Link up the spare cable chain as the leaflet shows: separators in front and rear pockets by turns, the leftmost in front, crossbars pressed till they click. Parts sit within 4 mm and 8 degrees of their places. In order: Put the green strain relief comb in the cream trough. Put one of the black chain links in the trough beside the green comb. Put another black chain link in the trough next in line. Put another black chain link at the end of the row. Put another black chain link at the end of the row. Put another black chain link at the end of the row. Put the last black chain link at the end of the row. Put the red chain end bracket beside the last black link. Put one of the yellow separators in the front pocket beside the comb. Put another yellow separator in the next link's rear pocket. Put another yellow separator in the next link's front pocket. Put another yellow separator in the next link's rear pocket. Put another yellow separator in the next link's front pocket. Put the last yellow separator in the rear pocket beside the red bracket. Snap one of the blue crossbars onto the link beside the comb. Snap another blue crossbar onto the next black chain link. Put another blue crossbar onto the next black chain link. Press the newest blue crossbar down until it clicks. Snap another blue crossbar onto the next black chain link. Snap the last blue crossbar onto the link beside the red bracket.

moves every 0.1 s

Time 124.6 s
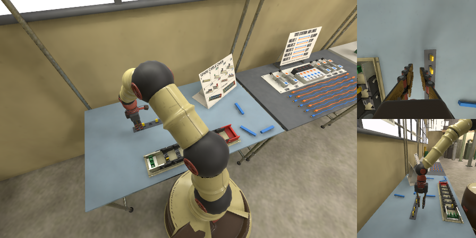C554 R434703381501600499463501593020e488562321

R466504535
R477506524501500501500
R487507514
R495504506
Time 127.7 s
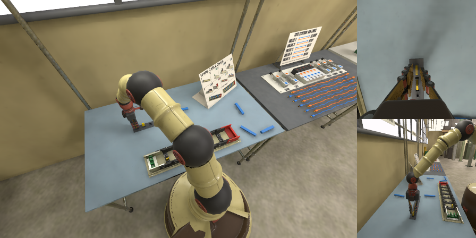C554 R425715390500600500463500593020e479576331

hold
hold
hold
hold
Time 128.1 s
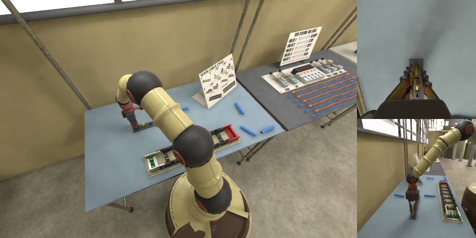C554 R425715390500600500463500593008e479576331

hold
hold
hold
hold
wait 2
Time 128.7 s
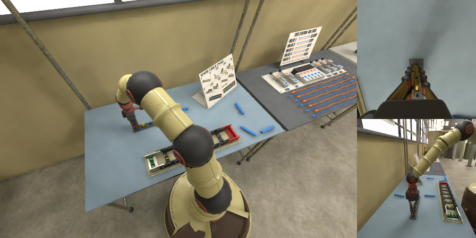C554 R425715390500600500463500593005e479576331

R501487499
R502473499
R507456497
R515448492
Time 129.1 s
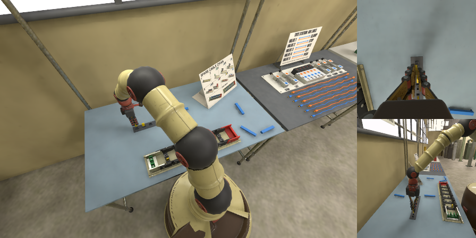C554 R426707389500600500463500593005e482571328

R530450483
R544460474
R556476466
R560488464
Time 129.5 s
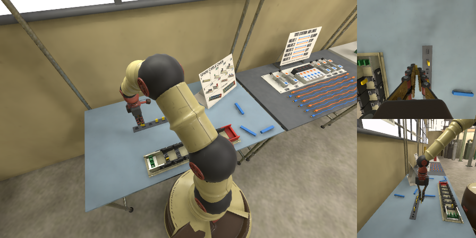C554 R444690379499600501463499593005e494555317

R562497463
R562499464
R562499463
R563500462
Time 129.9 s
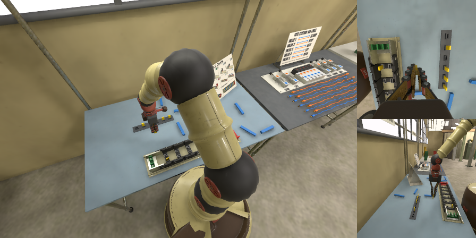C554 R468690365499600501463499593005e508546306

R562500463
R562502463
R559510465
R554521467
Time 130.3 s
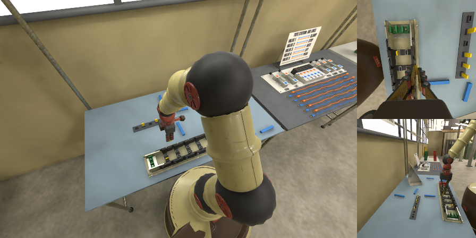C554 R491693351499600500463499593005e520541294

R540531476
R525536484
R512533492
R505524497
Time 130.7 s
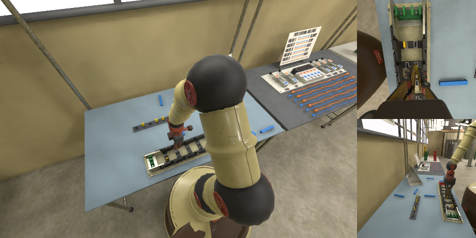C554 R500706345500600500463500593005e521545299

R502512499
hold
hold
hold
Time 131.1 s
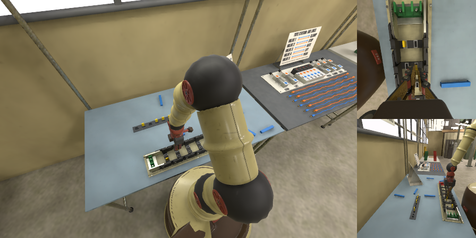C554 R500709345500600500463500593005e520547301

hold
hold
hold
R500499500
hold
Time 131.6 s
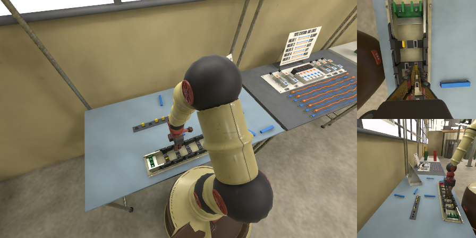C554 R500709345500600500463500593005e520547301

hold
R501499499
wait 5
R501500499
R501501499
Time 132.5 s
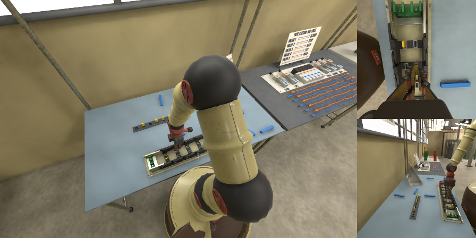C554 R500709345500600500463500593005e519547302

R501502499501500501500
R500503499
R501504499
R501505499
